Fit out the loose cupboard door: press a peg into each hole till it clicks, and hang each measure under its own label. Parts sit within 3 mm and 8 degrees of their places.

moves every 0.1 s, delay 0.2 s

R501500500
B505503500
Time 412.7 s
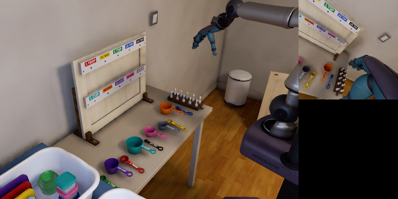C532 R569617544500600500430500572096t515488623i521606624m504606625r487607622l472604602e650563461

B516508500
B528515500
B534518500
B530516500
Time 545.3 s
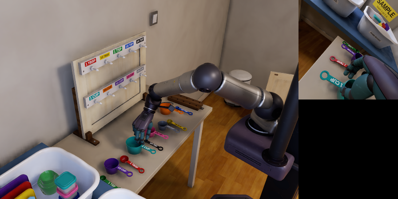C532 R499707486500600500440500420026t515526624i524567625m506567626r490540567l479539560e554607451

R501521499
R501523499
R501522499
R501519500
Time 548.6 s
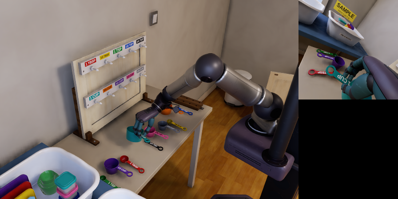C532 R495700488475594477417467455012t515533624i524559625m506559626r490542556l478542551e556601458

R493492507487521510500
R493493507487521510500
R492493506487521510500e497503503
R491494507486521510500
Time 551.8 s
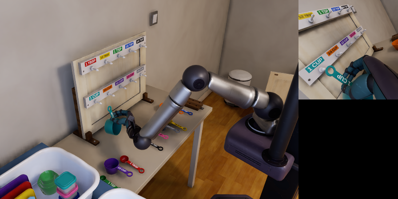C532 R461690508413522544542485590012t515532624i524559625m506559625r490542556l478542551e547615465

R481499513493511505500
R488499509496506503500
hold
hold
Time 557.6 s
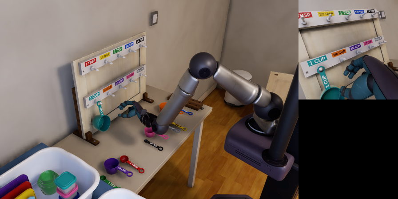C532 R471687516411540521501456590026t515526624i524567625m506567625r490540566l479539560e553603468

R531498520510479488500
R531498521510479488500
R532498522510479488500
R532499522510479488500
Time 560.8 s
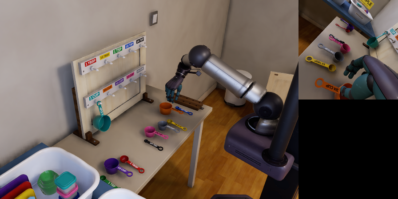C532 R541703569497600495432495427026t515526624i524567625m506567625r490540566l479539560e559614516

hold
hold
hold
hold
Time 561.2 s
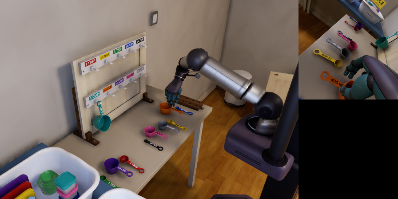C532 R542708570500600500438500422026t515526624i524567625m506567625r490540566l479539560e558618516

R500506500
R500514500
R500521500e495516504
R500523499
R501522499
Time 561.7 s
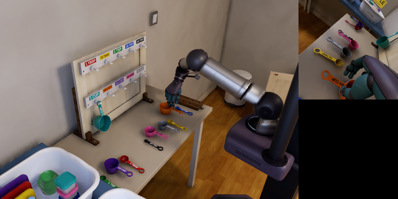C532 R542711570500600500438500422026t515526624i524567625m506567625r490540566l479539560e557619516

R500519499
R501513500
hold
hold
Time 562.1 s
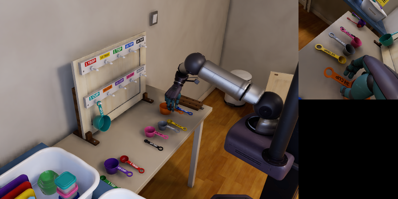C532 R541718570500600500438500422026t515526624i524567625m506567625r490540566l479539560e556623517

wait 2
Rt500505500i500496500m500496500
hold
Rt500505500i500496500m500496500
Rt500504500i500496500m500496500
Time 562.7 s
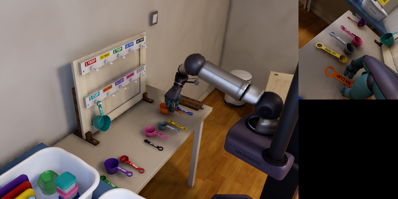C532 R542719570500600500438500422024t515527624i524566625m506567625r490540566l479539560e556625518

Rt500504500i500496500m500496500
Rt499500500i500495500m500496500
Rt500504499i499499500m500499500
Rt501512496i499496498m500497498r500500498l500500498
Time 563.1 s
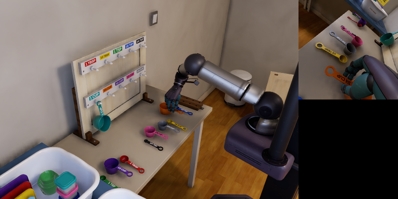C532 R542719570500600500438500422015t515532625i524562625m506562625r490540566l479539560e556625518

Rt502520493i499494497m500494496r500500497
Rt502521493i499491497m500492496r500500497l501500497
R501497499t502519493m500491496r500500497
R501487499r500500497l501500497
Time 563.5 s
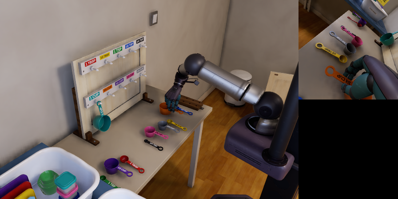C532 R542719570500600500438500422012t515534624i524561625m506561625r490540564l479539558e556625518

R501474499500501501500i498490497r500500497
R500467499497505503500r500500497l500500498
R498466498494511506500t502518494r500501497l500500498
R497471496491516509500
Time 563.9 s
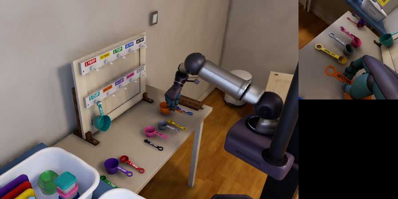C532 R542716570500600500437500422012t516534624i524561625m507561625r490540561l479540555e556623517

R495477495490519510500r500501498l500501498
R493482493489521511500
R491485492488521511500
R490487490488521512500r499501499l500501499
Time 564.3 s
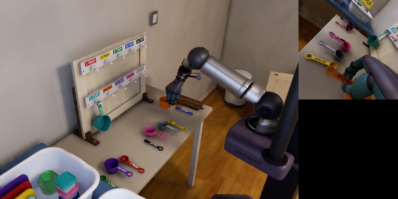C532 R540707569492599493428489432012t515534624i524561625m507561625r490541558l479540553e559616517

R489489489488521512500
R488490487488521512500
R486491486488521512500r500502499l500501499
R485491485488521512500
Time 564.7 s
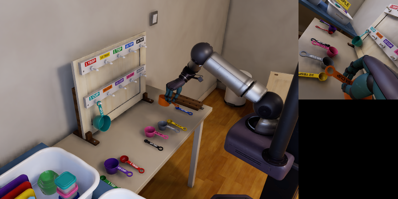C532 R536702566477596484417472452012t515534624i524561625m507561625r490541557l478541552e562611518

R484492484488521512500
R483493484487521512500
R482493482487520512500
R481494482487520512500e501493493
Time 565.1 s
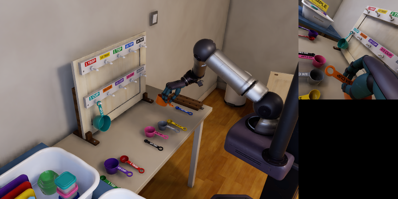C532 R531700561461590479413457477012t515534624i524561625m507561625r490543556l478542551e565607518

R480494481488520512500
R479495480487520512500
R479495480487520512500
R478496480487520512500
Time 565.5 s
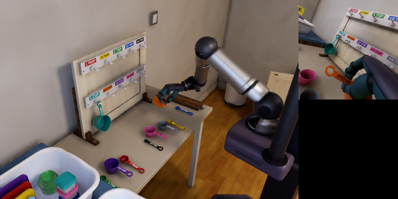C532 R524697555445580477417444503012t516534624i524561625m507561625r490543556l478542551e565604516

R478496480487520512500
R477496479487520512500
R477496479487520512500
R477497479487519512500
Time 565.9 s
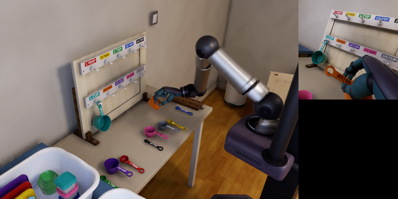C532 R516696549430569480428436528012t516534624i524561625m507561625r490543556l478542551e566602514

R477497480486519512500
R477498480486519512500e491505491
R476497480486520512500
R476497481486520512500
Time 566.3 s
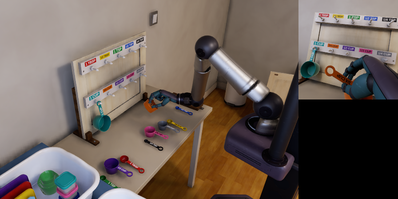C532 R508694543419557487446434551012t516534624i524561625m507561625r490543556l478542551e564602511

R476497482486520512500
R476497483486520512500
R477497483486520512500
R477498484486519511500
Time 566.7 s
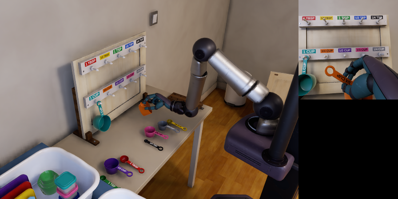C532 R499693538410544498467437571012t516534624i524561625m507561625r490543556l478542551e561604508

R477498485485519511500
R477497486485519511500
R477497486485520511500
R478498488485520511500
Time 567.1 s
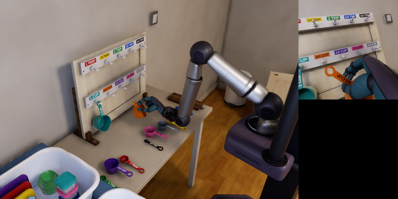C532 R491692533406534511491447584012t516534624i524561625m507561625r490543556l478542551e559606506

R478497489485520511500
R479497491485519511500
R479498493485519511500
R479498494485519510500
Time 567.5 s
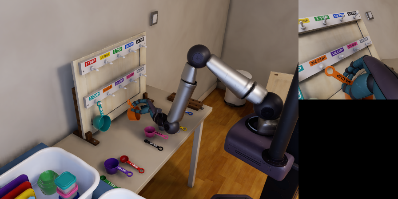C532 R484691530407525526515461591012t516534624i524561625m507561625r490543556l478542551e556610504

R479498496485519510500
R479497498485519510500
R478497501485519510500
R476498506487516509500
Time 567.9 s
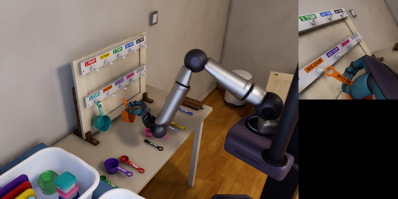C532 R477690529411520542538479590012t516534624i524561625m507561625r490543556l478542551e553614503

R476498510489513507500
R482499509
Rt503518494m498491497
hold
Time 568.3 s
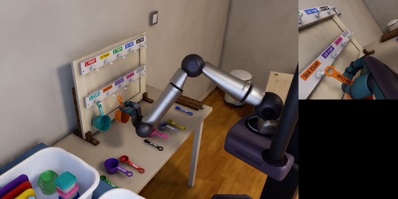C532 R469690530418519555555497583012t516534624i524561625m507561625r490543556l478542551e550619502

R500498501
hold
Rm500493497
hold
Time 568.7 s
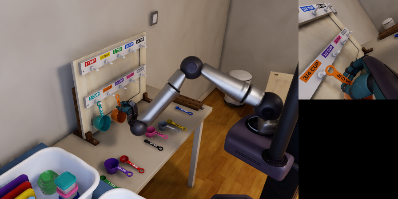C532 R467690532420519557558500581012t516534624i524561625m505560625r490543556l478542551e549621502

hold
R497499502503501499500
R493499504505502498500
R489499507
R488499509503501499500
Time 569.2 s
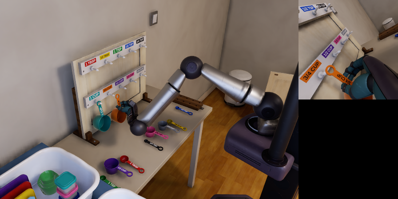C532 R466690532420519557558499581012t516534624i524561625m505560625r490543556l478542551e549621502

R488498510
R488499509
R490500508t501518494i499490496
R492501506
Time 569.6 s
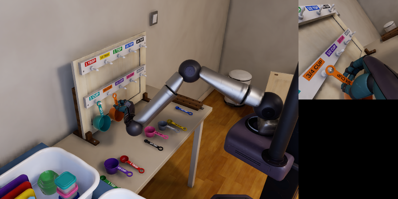C532 R462690535421518559559495580012t516534624i524561625m505560625r490543556l478542551e548625501

R496503504
R498505502
hold
hold
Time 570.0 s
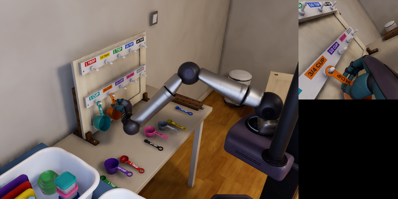C532 R459690537421518559559495580012t516534624i524560625m505560625r490543556l478542551e547627501

hold
hold
Rt500509497i499495498m500496498
Rt499500500i500499500m500499500
Rt500498500i500502500m500502500
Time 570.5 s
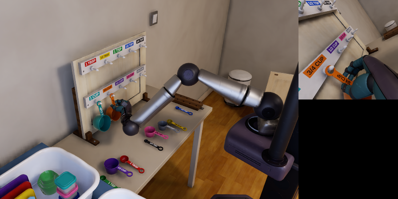C532 R459691537421518559559495580012t516534624i525560625m505560625r490543556l478542551e547628501

Rt500496500i500504500m500504500
Rt500494500i500506500m500506500r500499502l500499501
Ri499505500r500496504l501498505
Rt500497500m501503500r500499505l500499503
